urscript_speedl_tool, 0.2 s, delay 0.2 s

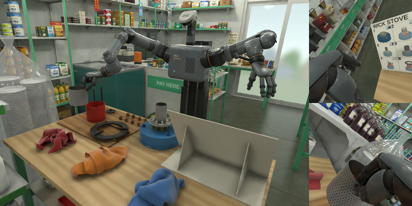R -405 327 1166, -40 92 -3, -91 -40 -7, 0, tips 17 42 122, 24 55 124, 6 55 124, -14 43 56. L 489 247 901, 0 100 0, -18 0 98, 96, tips 17 13 122, 29 -106 123, 6 -107 125, -18 -107 121. Camera 579, 1 33 94, 100 -2 0

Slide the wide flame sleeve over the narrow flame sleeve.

speedl(in_tool([0.075, -0.169, -0.133, 0.03, 0.02, -0.09]), a=5) # right
rq_move(255) # right
set_thumb([0.000, 0.000, 0.000]) # right
set_index([0.000, 0.000, 0.000]) # right
set_middle([0.000, 0.000, 0.000]) # right
set_ring([0.000, 0.000, 0.000]) # right
speedl(in_tool([0.000, 0.000, 0.000, 0.00, 0.00, 0.00]), a=5) # left
rq_move(0) # left
set_thumb([0.000, 0.000, 0.000]) # left
set_index([0.000, 0.000, 0.000]) # left
set_middle([0.000, 0.000, 0.000]) # left
set_ring([0.000, 0.000, 0.000]) # left
